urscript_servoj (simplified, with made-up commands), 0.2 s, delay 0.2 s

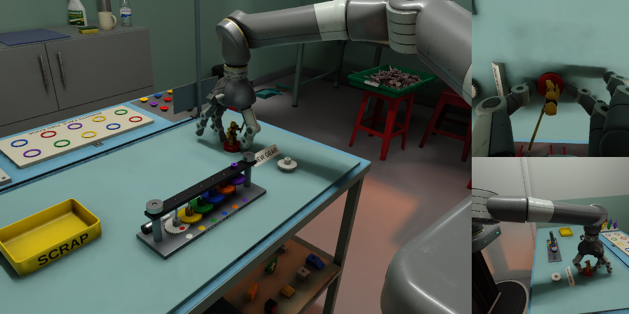R joints 39 77 69 67 -96 91 -15, 751 -99 42, 1 0 -100, 98 19 1, 54, tips 0 -40 176, 30 101 173, 0 38 178, -30 101 173. Torso joints 733. Base. Camera 34 471 493, 68 -55 -49, -62 -79 3
servoj([0.6893, 1.3371, 1.2068, 1.1665, -1.6759, 1.5873, -0.2685])
rq_move(164)
set_thumb([0.000, -0.040, 0.176])
set_index([0.030, 0.101, 0.173])
set_middle([0.000, 0.038, 0.178])
set_ring([-0.030, 0.101, 0.173])
set_torso([0.733])
set_base([0.000, 0.000, 0.0000])

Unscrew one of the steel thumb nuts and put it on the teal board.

servoj([0.6895, 1.2467, 1.2476, 1.1421, -1.6576, 1.7026, -0.3245])
rq_move(188)
set_thumb([0.000, -0.033, 0.176])
set_index([0.030, 0.124, 0.157])
set_middle([0.000, 0.032, 0.178])
set_ring([-0.030, 0.124, 0.157])
set_base([0.000, 0.000, 0.0005])
